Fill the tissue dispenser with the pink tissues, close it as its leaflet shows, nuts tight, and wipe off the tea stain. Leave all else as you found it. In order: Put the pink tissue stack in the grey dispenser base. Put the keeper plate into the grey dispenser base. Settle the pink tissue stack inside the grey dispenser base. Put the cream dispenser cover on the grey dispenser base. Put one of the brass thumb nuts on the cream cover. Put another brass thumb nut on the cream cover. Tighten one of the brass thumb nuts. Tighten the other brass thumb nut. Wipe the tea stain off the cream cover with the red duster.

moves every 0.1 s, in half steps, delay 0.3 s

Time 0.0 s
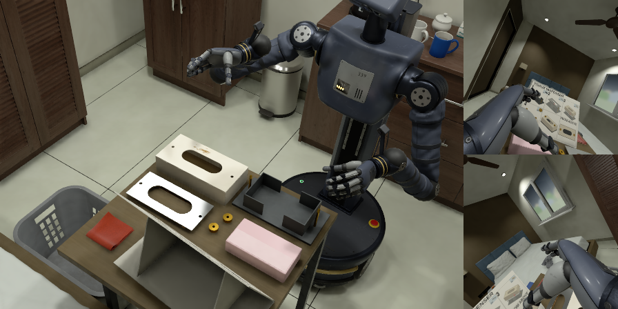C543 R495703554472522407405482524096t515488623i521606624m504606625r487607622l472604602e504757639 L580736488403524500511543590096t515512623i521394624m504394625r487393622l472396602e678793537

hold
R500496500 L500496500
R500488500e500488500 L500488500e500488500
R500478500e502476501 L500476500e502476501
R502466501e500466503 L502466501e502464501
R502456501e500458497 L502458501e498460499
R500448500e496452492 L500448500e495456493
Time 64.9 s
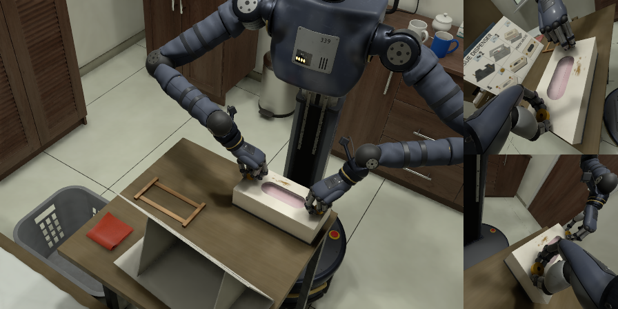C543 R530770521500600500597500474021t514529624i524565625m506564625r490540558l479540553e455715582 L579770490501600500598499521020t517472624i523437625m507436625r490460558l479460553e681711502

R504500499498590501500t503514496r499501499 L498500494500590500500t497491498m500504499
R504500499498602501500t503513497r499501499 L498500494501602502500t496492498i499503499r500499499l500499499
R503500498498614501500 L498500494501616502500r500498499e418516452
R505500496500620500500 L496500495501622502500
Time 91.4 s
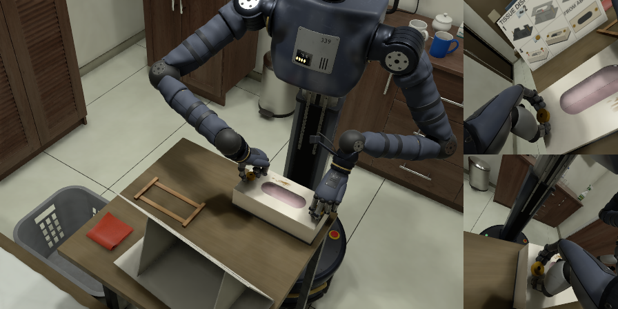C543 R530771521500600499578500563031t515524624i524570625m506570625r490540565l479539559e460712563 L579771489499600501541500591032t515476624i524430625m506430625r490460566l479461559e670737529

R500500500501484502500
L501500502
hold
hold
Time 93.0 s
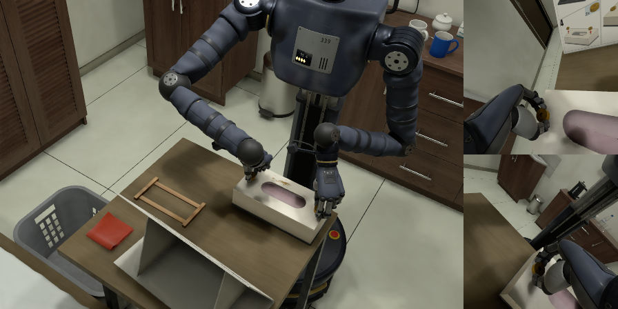C543 R530771521500600500533500595020t515530624i524565625m506566625r490540563l479540557e470710548 L579771489500600500486500599020t515471624i524436625m506435625r490460564l479461557e647750543

R502500499499576498500 L502500499500602503500t502467486r500500497l500500498
R502500499499576498500r500501497l500501498 L500500497501602502500
R502498499500578500500 L500500497501602502500
R502498499500578500500 L502500499501602502500r500499498l500499498
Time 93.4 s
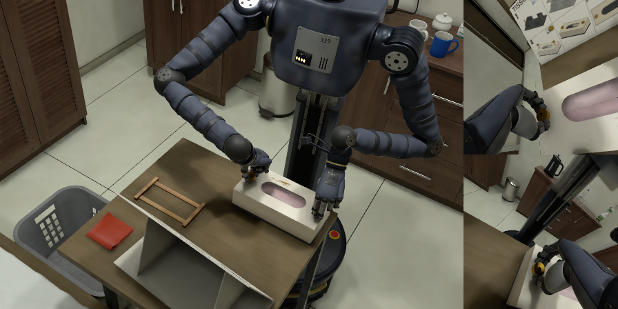C543 R530771521500600500569500573020t515530624i525564625m505565625r490540560l479540554e465712555 L579771489501600500541500591020t517471624i523436625m505436624r490460560l479460554e663743534

R502498499499576498500r500501498l500501498e473496566 L502500499501600502500
R502498499499574498500 L500500497501596502500
R500498497497570500500t507531487 L500500497501592502500t500467486r499499499l500499499
R502498496497550500500t509531487r500501499 L500498497501566504500
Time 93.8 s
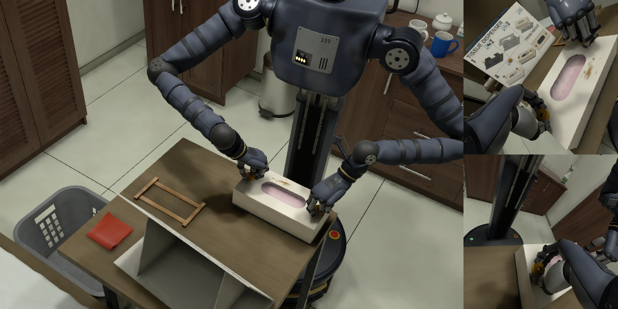C543 R530771521500600501597500523019t513530624i526564625m505564625r490541558l478541553e458713570 L580771490501600500592499538020t517471624i523436625m505436624r491460558l479460552e680723515

L500498497502530503500t495468486m501513494r499498499
R501498494500506500500t512531486i495486495r499501499 L499498498501508502500
Lt492469486
L500498500
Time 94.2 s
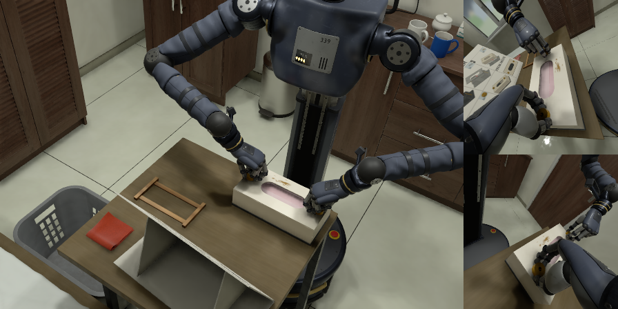C543 R530771522501600500598500482018t509531623i526562625m505565625r490542556l478541551e454713582 L580771489500600500599500484018t522470624i523436626m505437624r490459556l478459551e680712501

Rt513532486
R501498492498508501500 L500498500500506500500t491468486m500512495
R500498490498530501500 L500500500500524500500
R499498488498542501500t514532486i496484494 L500500500500536500500
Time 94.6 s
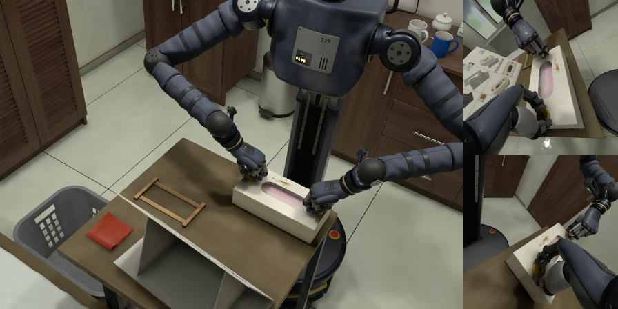C543 R530771522501600501598499481018t510530623i525563625m505565625r489543556l478541551e454713582 L580771489500600500599500484018t522470624i523436626m506437624r490458556l478458551e679712501

R498498491498528501500 L500498500500524500500t490468486
hold
R500498493498504501500
Rt515533486 Lt489468485m500513494
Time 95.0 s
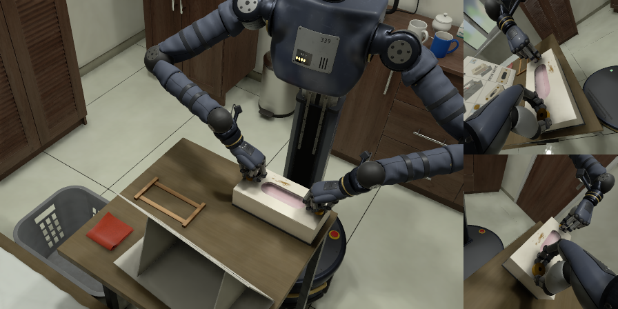C543 R530771521500600501593500462018t510530623i525563625m505565625r489543556l478541551e454713585 L580771489500600500595500468018t521470624i523437625m506437624r490457556l478458551e678712499

hold
R500500500500500500500t516533485
L499500498500504500500t489468485i499516494
hold
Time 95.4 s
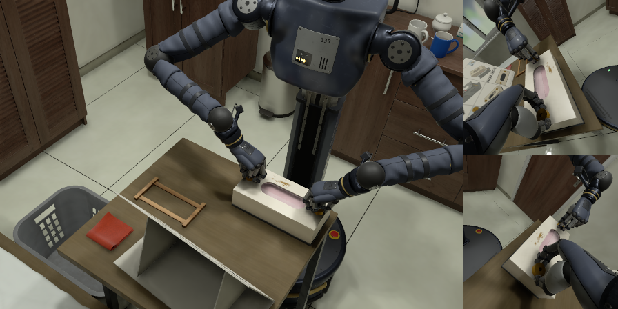C543 R530771521500600500592500460018t510530623i525563625m505565625r489543556l478541551e454713586 L580771490500600500595500467018t520470624i523437625m506436625r490457556l478458551e677712499

L500498500500502500500
R500500500500500500500 Lt488468485i498515494
Rt516533485i496484494 L499500498
hold
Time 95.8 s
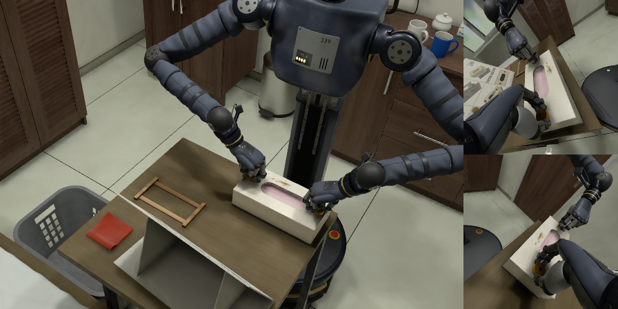C543 R530771521501600500592500461018t511530623i525563625m505565625r489543556l478541551e454713586 L580771489500600500594500467018t519470624i524438625m506436625r490457556l478458551e677712498

Li497513495
Rt513529488i496486495m500486494 Lt495474489i498511496m500513495
R499500496t505513497i498494498m500494498 Lt498489497i499503499m500507498
R500498493498504501500t499500500i500501500m500501500 Lt504501500i501496501m500502499
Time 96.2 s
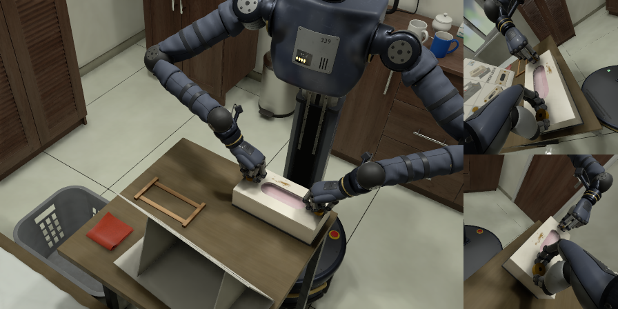C543 R530771521501600500592500462019t513530624i525563625m505565625r489543556l478541551e454713586 L580771490500600500594500467018t516470624i525439625m506435625r490457556l478458551e677712499

R498498491t499498500i500502500m500502500 Lt503503500i500494501m500501499
Rt500498500i500503500m500503500 L500498500502500499500t502503500i500494501m500499499
Rt500497499i500503499m500504500 Lt501504500i500494501m500498500
R500500500500500500500t501490500i500510500m501510500r500500503l500499503 L501500502500498500500t500510500i500489500m500490500r500500503l500501503
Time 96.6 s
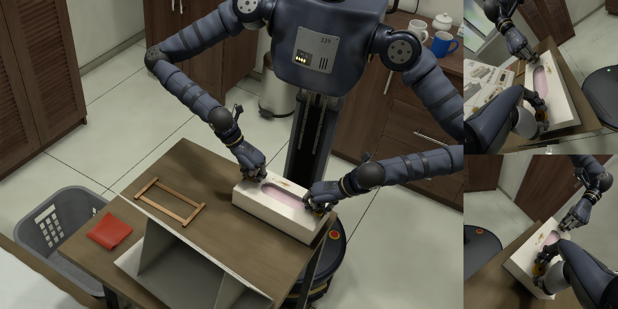C543 R530771521500600500592500461022t513528624i525565625m505566625r489543556l478541551e454713586 L580771489500600500594500467020t515471624i525440624m506433625r490457556l478458551e677712498

R500498503500498500500t502487500i499514500m501511500r500499503 L501500502t499513500i500486500m500486500r500501504
Ri499510500r500498507l501498506 Lm500491500r500502507l501502506
Rt501495500i499504500m501504500r500499504 Lm500497500
Rl500500503 L499498498500498500500i499498500r500500503l500500503
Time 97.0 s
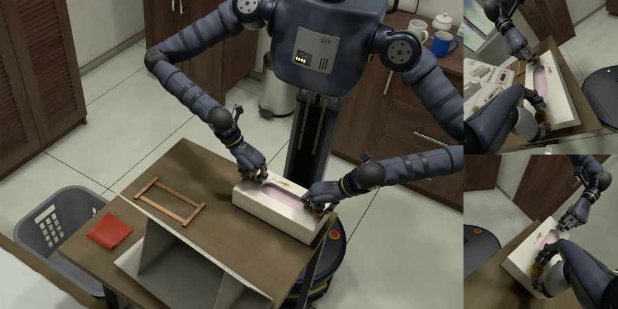C543 R530771520500600500592500461037t513521624i525572625m505573625r490542557l478541552e454713586 L580771489500600500595500467036t517478624i525429625m506426625r490458558l478459552e677712498

R500500500500498500500r500500502l500500502 Lr500500502l500500502
R500498500 Lr500500502l500500502
R500488500500502500500r500500502 L501496502500502500500
R500474500500506500500r500500502l501500501 L501492502500504500500r500500502
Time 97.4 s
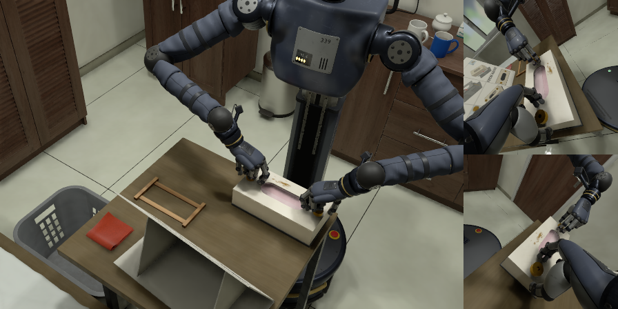C543 R529771520500600500592500461051t515514624i524579625m506579625r490541562l478540557e454713586 L579771489500600500595500468051t516486624i524421625m506420625r490459563l478460557e677712498

R486456498498508501500l501500501 L500488500500504500500
R468442497494512502500 L500486500
R435452497487522500500r500499501 L500482500
R402472497482534499500 L500478500
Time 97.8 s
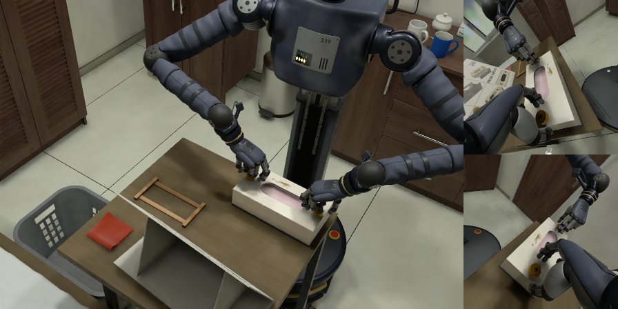C543 R529767520500600500591500460051t515514624i524579625m506579625r490541565l478539559e453712586 L580770489500600500594500467051t516486624i524421625m506420625r490459566l478461559e677712498

R382488498478540501500 L500474497498496501500t499499500
R378494496477542503500 L502470496497492502500
R380496494477542503500 L504470489495486506500
R380496494477542503500 L507472482493480508500
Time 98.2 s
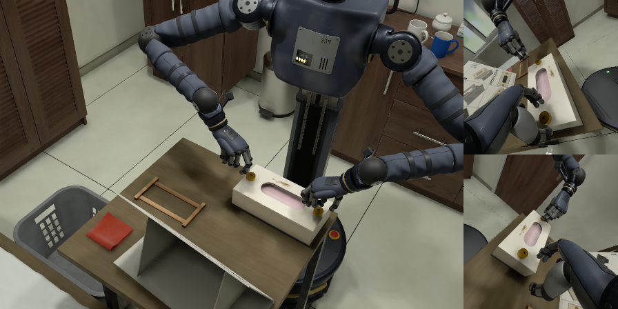C543 R513758519499599489582495443051t515514624i524579625m506579625r490540566l479539559e448703598 L580766489500600500594500466051t516486624i523421625m506420625r490459566l478461559e678711497

R381498493477542503500 L510480477491474512500
R380498489477542503500 L512490476490470513500
R384504478483542501500 L512494476490470513500
R388512463492544496500 L509496475490470513500
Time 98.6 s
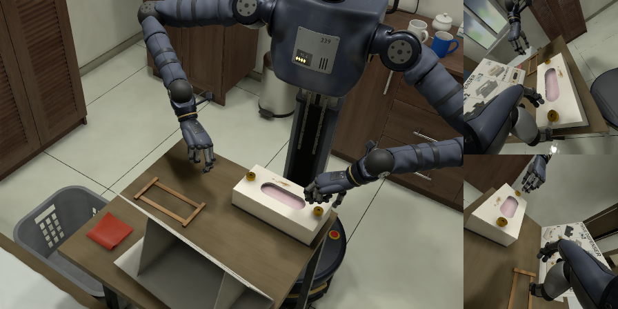C543 R486757516492596474560484422051t515514624i524579625m506579625r490540566l479539559e446691615 L580759486495600495598504478050t515486624i523421625m506420625r490459566l478461559e681707498

R396522441500544490500 L508498474490468513500
R404528425507544487500 L509500473490468513500
R411530414512544486500 L510498474490470513500
R414532412513544485500e508562408 L510498477488470514500
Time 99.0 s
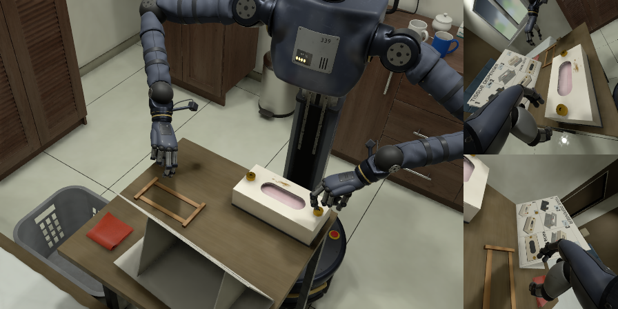C543 R462759510484594468532475409051t515514624i524579625m506579625r490540566l479539559e447689620 L583758481488598486599513500050t515486624i523421625m506420625r490459566l478461559e688701503

R416532414512544483500 L509498478489470511500
R416532414512544483500 L507498480490472510500
R417534415515544483500 L507498480490474510500
R421536417513542485500 L507500482492478509500
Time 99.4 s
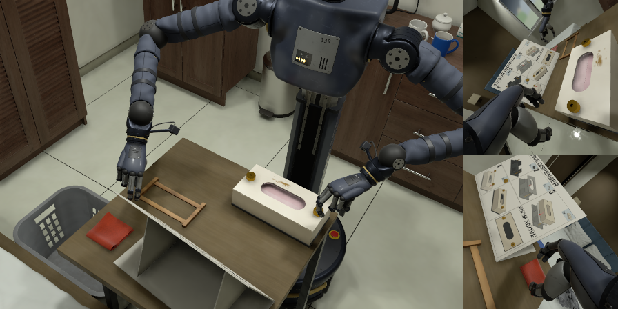C543 R442766492487597481499481402051t515514624i524579625m506579625r490540566l479539559e448702605 L584758475483595474595523521050t515486624i523421625m506420625r490459566l478461559e692701509

R444546437510530490500 L505500484493482508500
R472556464506516495500 L505500486495484506500
R492542486 L504500492495488504500
R499516496500502500500
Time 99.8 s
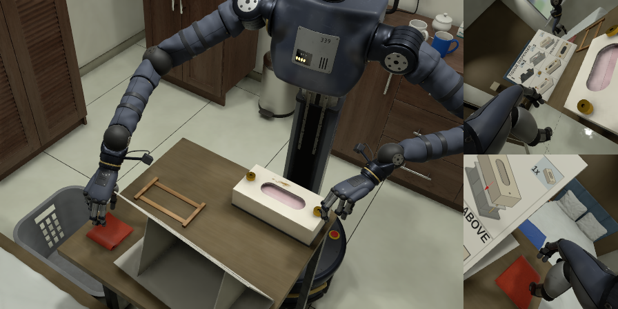C543 R425773475496600493467492406051t515514624i524579625m506579625r490540566l479539559e453710580 L586757470481592466588531536050t515486624i523421625m506420625r490459566l478461559e692709518

hold
hold
L500500500
hold
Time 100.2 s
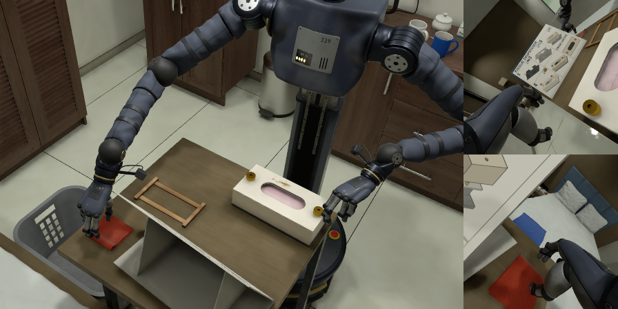C543 R423781473497600496462495408051t515514624i524579625m506579625r490540566l479539559e458713570 L586757469482591462584535541050t515486624i523421625m506420625r490459566l478461559e691714523

R503498498
R503498498
hold
hold
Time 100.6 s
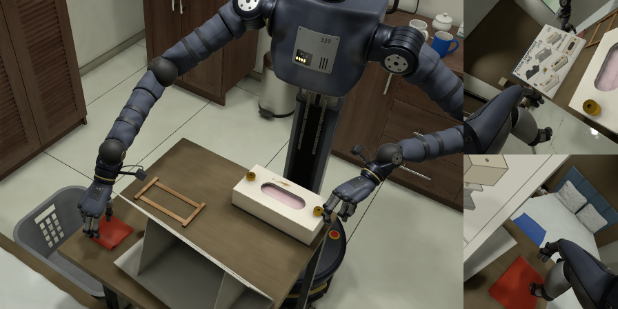C543 R423781472497600496462495408051t515514624i524579625m506579625r490540566l479539559e458713570 L586757469482591462584534541050t515486624i523421625m506420625r490459566l478461559e691714523

R499526496500496500500
R498550494500492500500
R498552494
R498538497
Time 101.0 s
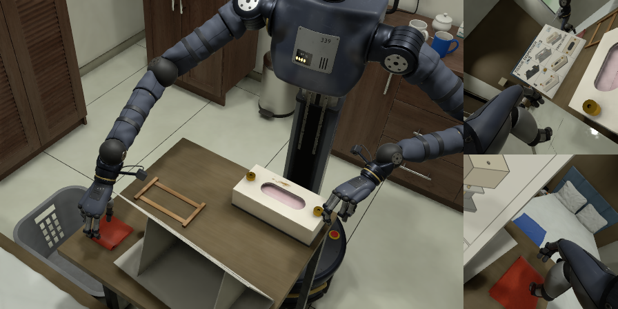C543 R423781472497600496463495407051t515514624i524579625m506579625r490540566l479539559e458713570 L586757469482591462584534541050t515486624i523421625m506420625r490459566l478461559e691714523

R500520500
hold
Rt500501501
hold
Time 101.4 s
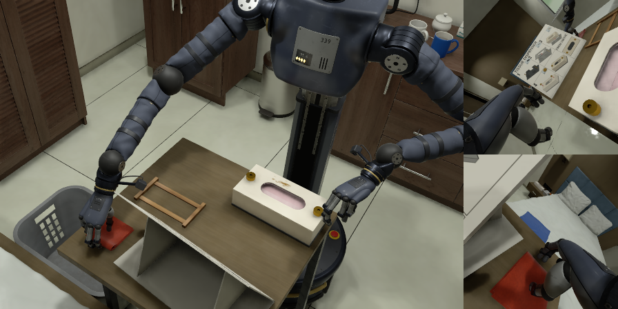C543 R423790471498600496465495406051t515513624i524579625m506579625r490540566l479539559e463716564 L586757469482591462584534541050t515486624i523421625m506420625r490459566l478461559e691714523

Rt500504500i500496500m500496500
Rt500505500i500495500m500495500
Ri500495500m500495500
Rt500505500i500495500m500495500
Ri500496500m500495500
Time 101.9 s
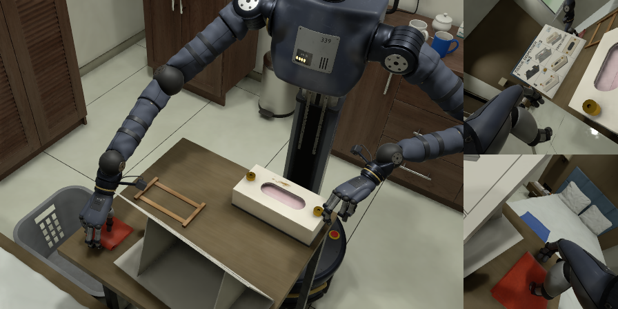C543 R423790471497600496465495406049t515515624i524578625m506579625r490540566l479539559e463716563 L587757469482591462584535541050t515486624i523421625m506420625r490459566l478461559e691714523

Rt500505500i500496500m500495500
Ri500496500m500495500
Rt501505500i500496500m500495500
Rt501505500i500496500m500495500
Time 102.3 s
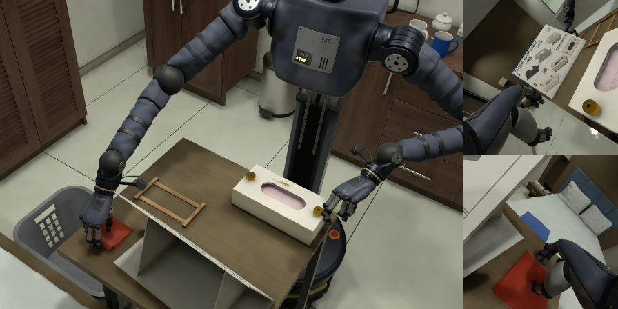C543 R423790471497600496465495406038t514518624i524572625m506572625r490540566l479539559e463716563 L587757469482591462584535541050t515486624i523421625m506420625r490459566l478461559e691714523

Rt501506500i500496500m500495500
Rt500506500i500496500m500495500
Rt500506500i500496500m500495500
Rt500506500i500495500m500495500
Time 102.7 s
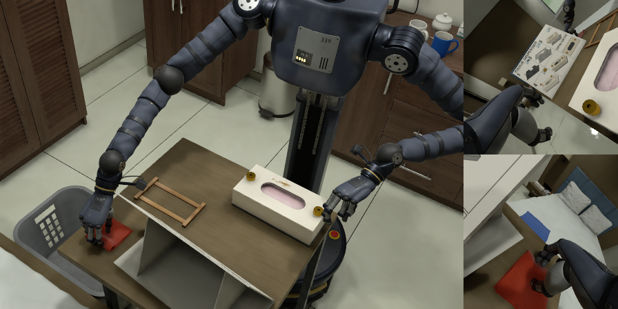C543 R423790471497600496465495406030t515522625i524567625m506566625r490540566l479539559e463716563 L587757469482591462584535541050t515486624i523421625m506420625r490459566l478461559e691714523

Rt500506500i500495500m500495500
Rt500507500i500495500m500495500
Rt500507500i500495500m500495500
Rt501507499i500495500m500494500
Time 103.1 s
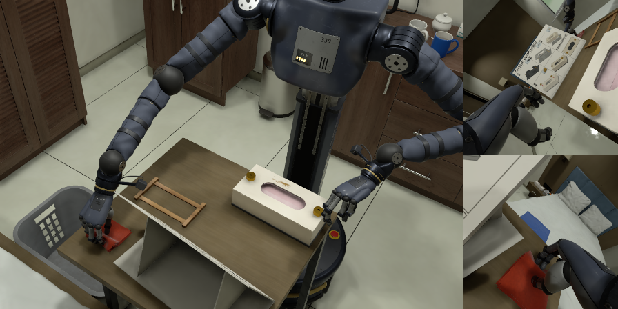C543 R423790471497600496465495406019t515527625i524562625m506559625r490540566l479539559e463716563 L587757469482591462584535541050t515486624i523421625m506420625r490459566l478461559e691714523

Rt501508499i499495500m500494499
Rt500508499i499494500m500493499
Ri499493500m500493499
Rt500502499i500493498m500498498
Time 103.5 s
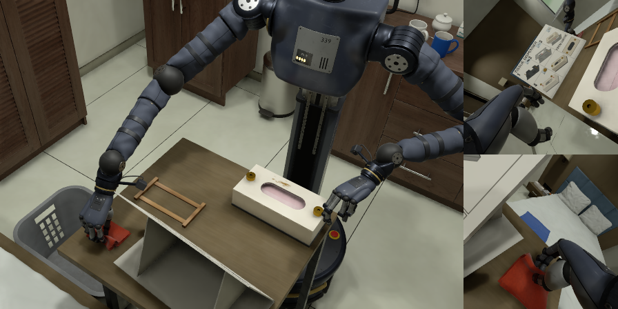C543 R423790471497600496465495406008t515532625i524557626m506555626r490540566l479539559e463716563 L587757469482591462584535541050t515486624i523421625m506420625r490459566l478461559e691714523

Rt500511497i499494498m499494497
Rt502526491i497489496m498487493r500501498l500500498
Rt504538483i495486493m498481490r500500497
Rt505541480i495484492m499481488l501500497
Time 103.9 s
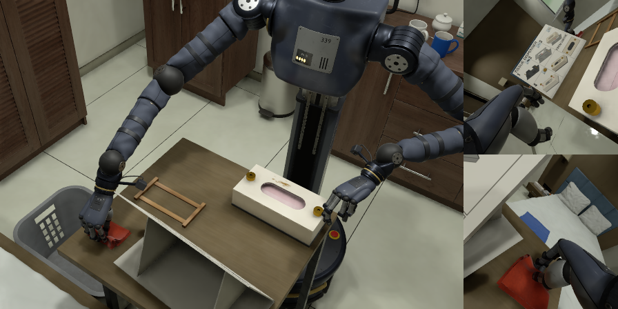C543 R423790471497600495465495406003t515533626i524551626m507552627r490540566l479539559e463716563 L587757469482591462584535541050t515486624i523421625m506420625r490459566l478461559e691714523

Rr500500497
R500504503m499481488r500500497l501501498
R503488508i494482491l501500498
R505466514r500500497l500500498
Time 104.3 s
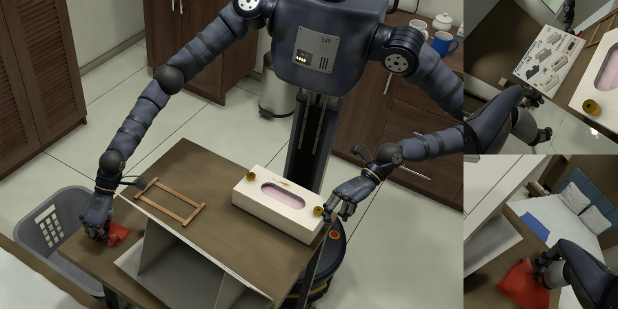C543 R423790471497600495465495406000t516535625i526550626m505550626r490540564l479539557e463716563 L587757469482591462584535541050t515486624i523421625m506420625r490459566l478461559e691714523

R507434522l500500498
R512408529r500501497l500500498e454466568
R516392533500498500500i493483492l500501498e454456571
R524388537498496501500r500501498
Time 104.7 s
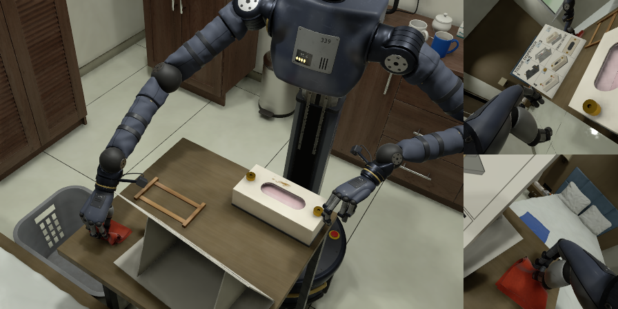C543 R423787472497600496465495406000t516535625i525550626m506550626r490540561l479539555e461715568 L586757469482591462584534541050t515486624i523421625m506420625r490459566l478461559e691714523

R547402545495488504500r500501498l500501499
R573420549492478509500r500501499l500501499
R596444552490468513500r500501499
R610464551487462515500r500502499l500501499
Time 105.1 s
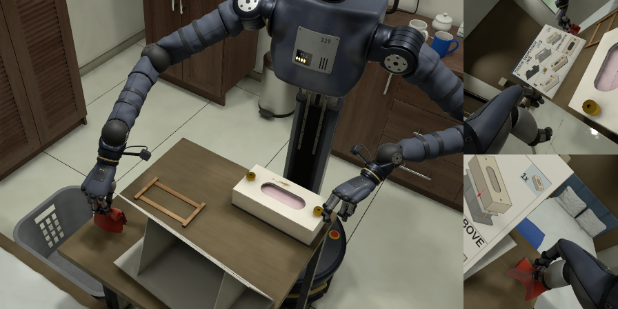C543 R426765479496600495467494406000t516535625i526550626m506550626r490541558l478540552e451707583 L586757469482591462584534541050t515486624i523421625m506420625r490459566l478461559e691714523

R616474552485460517500
R618476551485460517500
R616480549487460515500
R615484550487460513500
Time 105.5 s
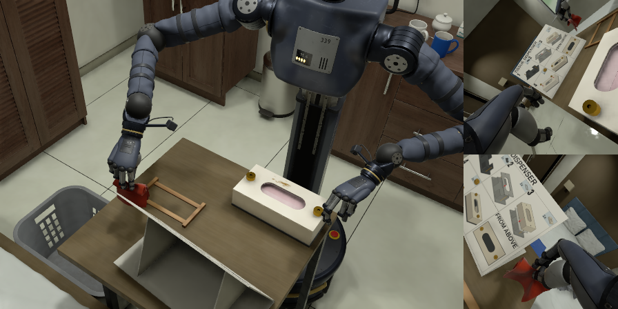C543 R445752490488598485488484402000t517535625i526550626m506550626r490542556l478542551e447701601 L586757469482591462584534541050t515486624i523421625m506420625r490459566l478461559e691714523

R616490552486460505500
R616496552489458499500
R613502552492458493500
R610506551493460490500
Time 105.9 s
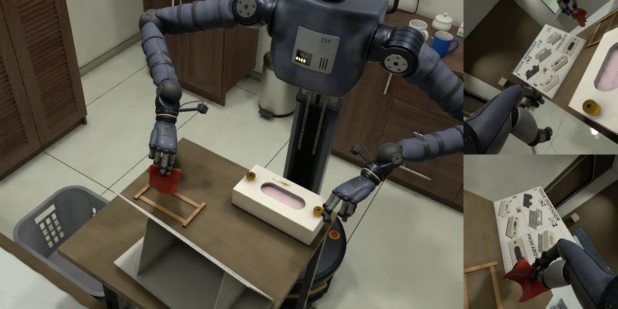C543 R469748501483594470519473405000t517536625i526550626m506550626r490543556l478542551e447696613 L586757469482591462584534541050t515486624i523421625m506420625r490459566l478461559e691714523

R612508550493460490500
R612510547493460490500
R611518543494464489500
R611530536495470491500
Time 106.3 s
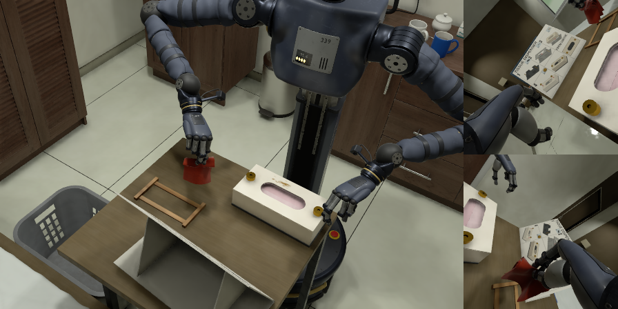C543 R494748512496592460544466417000t518536625i526551626m506550626r490543556l478542551e448692619 L586757469482591462584534541050t515486624i523421625m506420625r490459566l478461559e691714523

R608548525498480494500
R604562513499490498500
R593566506
R580562502e555588490
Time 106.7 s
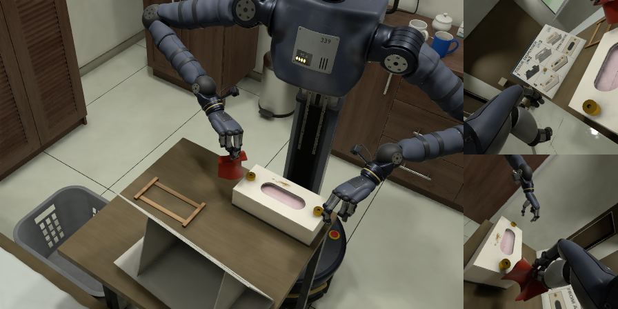C543 R518751521513589457562459433000t518536625i526551626m506549626r490543556l478542551e449698619 L586757469482591462584534541050t515486624i523421625m506420625r490459566l478461559e691714523

R561548501e544562491
R541534501e535542496
R521518501e518522501
Re506506501
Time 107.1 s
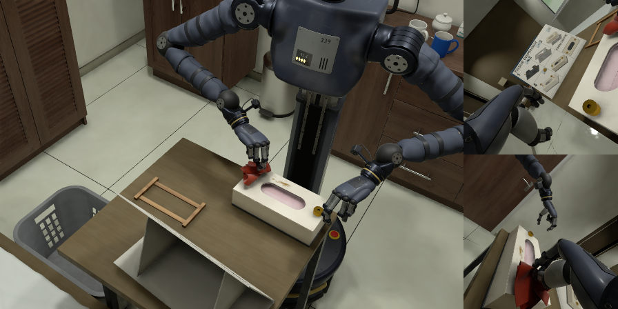C543 R538765524515589457564458436000t518536625i526551626m506549626r490543556l478542551e461720617 L586757469482591462584534541050t515486624i523421625m506420625r490459566l478461559e691714523

hold
hold
hold
hold
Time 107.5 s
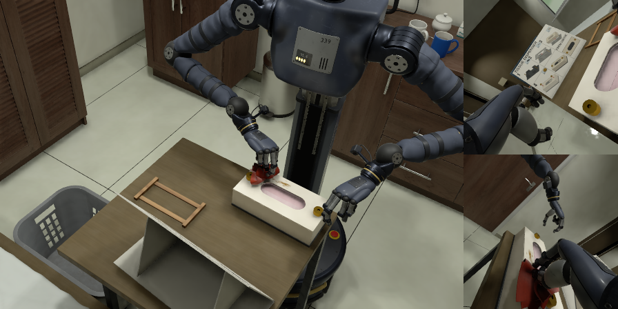C543 R544769524515589457564458436000t518537625i526551626m506549626r490543556l478542551e466725616 L586757469482591462584534541050t515486624i523421625m506420625r490459566l478461559e691714523

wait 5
R503504498
R522504483
R544504469
R558502458502498499500
R564502456
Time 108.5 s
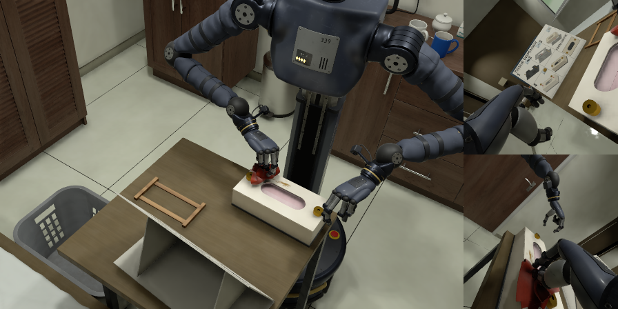C543 R545769523515589457564458436000t518537625i526551626m506549626r490543556l478542551e466726616 L586757469482591462584534541050t515486624i523421625m506420625r490459566l478461559e691714523

R562504462500500500500
R550502477
R506502505
R459504532
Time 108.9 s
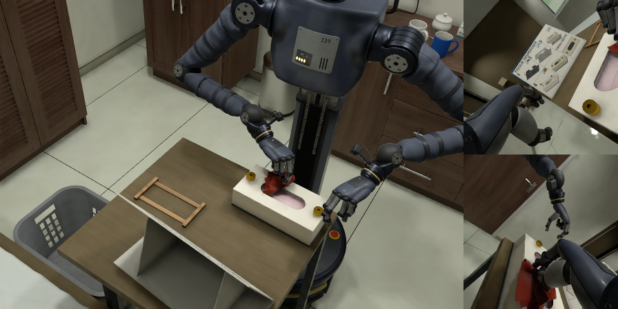C543 R558769515516589458564458436000t518537625i526551626m506549626r490543556l478542551e474735607 L586757469482591462584534541050t515486624i523421625m506420625r490459566l478461559e691714523

R433504544
R430504547
R436504544
R444504538
